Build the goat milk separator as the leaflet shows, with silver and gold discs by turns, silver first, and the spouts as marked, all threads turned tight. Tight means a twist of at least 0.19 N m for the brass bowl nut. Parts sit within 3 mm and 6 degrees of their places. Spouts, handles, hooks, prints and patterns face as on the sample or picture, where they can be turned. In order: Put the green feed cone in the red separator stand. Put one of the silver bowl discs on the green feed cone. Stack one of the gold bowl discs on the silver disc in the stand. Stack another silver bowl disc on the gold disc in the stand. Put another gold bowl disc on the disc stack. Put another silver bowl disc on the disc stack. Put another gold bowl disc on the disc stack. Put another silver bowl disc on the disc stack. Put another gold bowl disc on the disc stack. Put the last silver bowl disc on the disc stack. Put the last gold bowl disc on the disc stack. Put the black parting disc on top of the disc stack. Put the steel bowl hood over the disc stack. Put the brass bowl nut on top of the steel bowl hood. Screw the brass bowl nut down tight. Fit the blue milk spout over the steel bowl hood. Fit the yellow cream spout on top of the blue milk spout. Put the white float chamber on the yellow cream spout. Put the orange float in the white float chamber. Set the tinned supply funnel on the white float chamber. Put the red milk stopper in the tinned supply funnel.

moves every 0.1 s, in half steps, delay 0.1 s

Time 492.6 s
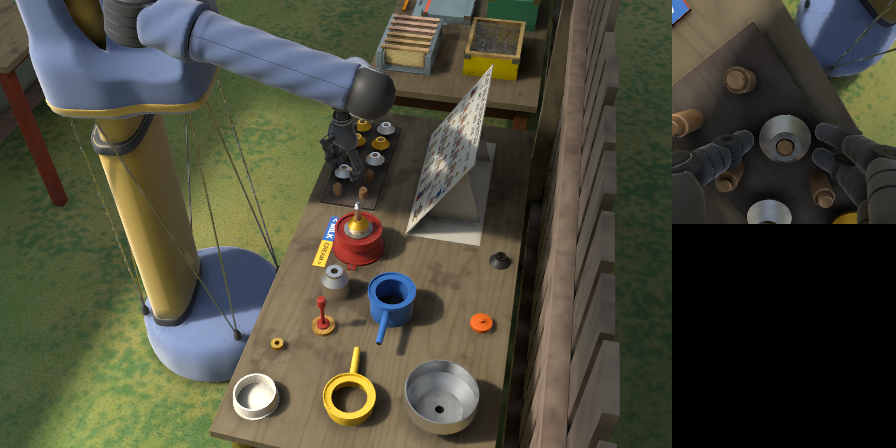C545 R494873677500600500440500580064t500456676i515542678m485542678e510737583

Rt500505500i500495500m500495500
Rt500505500i500495500m500495500
Rt500505500i500495500m500495500
Rt500505500i500495500m500495500
Rt500502500i500499500m500498500
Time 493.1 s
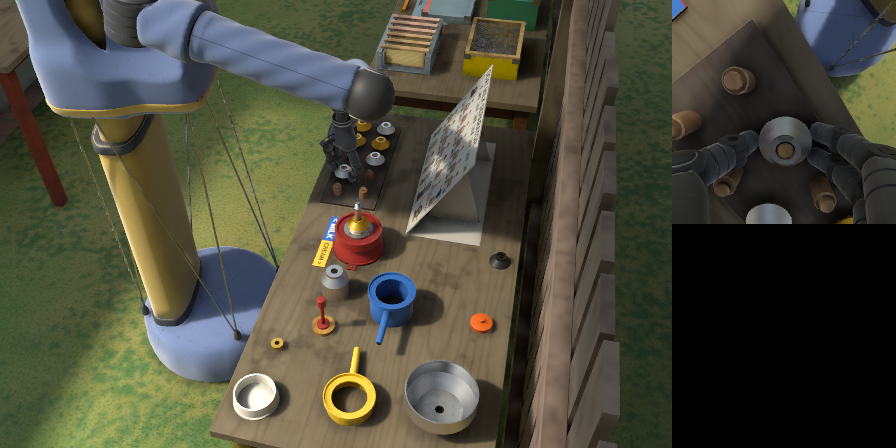C545 R494873677500600500440500580053t500461677i515537678m485537678e510737583

R498496501t500508498i500495499m500495499
R498484501t500514497i500491498m500490498
R500468500t500515496i500489497m500489497
R500446492498500501500t500515496i500488497m500488497e506460485
R501428480497500503500t500515496m500487497e506442477
